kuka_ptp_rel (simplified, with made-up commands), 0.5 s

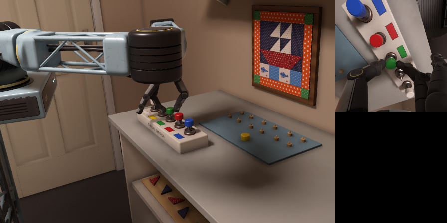R joints 41 91 88 125 -93 89 -80, 562 155 101, 0 0 -100, -96 29 0, 24, tips 0 -25 176, 30 108 170, 0 22 177, -30 109 169. Torso joints 562. Base. Camera 351 -1066 541, 15 93 -35, 98 -19 -8

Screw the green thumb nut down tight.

PTP_REL {A1 -0.08, A2 0.15, A3 0.99, A4 0.06, A5 0.41, A6 1.01, A7 42.68}
GRIP(9.2)
SET_index({index_x 0.0, index_y -5.3, index_z 3.3})
SET_ring({ring_x 0.0, ring_y -1.3, ring_z 1.0})
SET_torso({t1 -7.4})
